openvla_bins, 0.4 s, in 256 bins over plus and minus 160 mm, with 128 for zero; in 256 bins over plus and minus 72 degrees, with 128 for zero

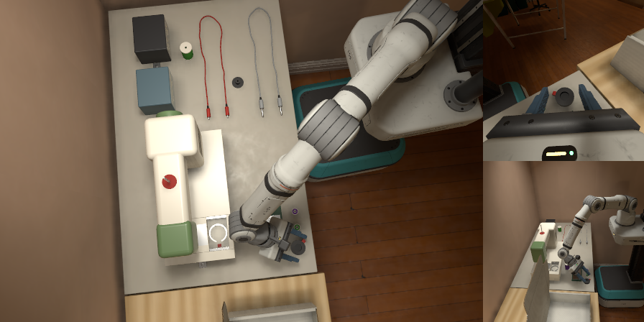R 165 252 1135, 73 37 57, -35 92 -16, 60. Camera 1968, 0 -18 -98

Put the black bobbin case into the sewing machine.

132 133 143 128 129 129 123
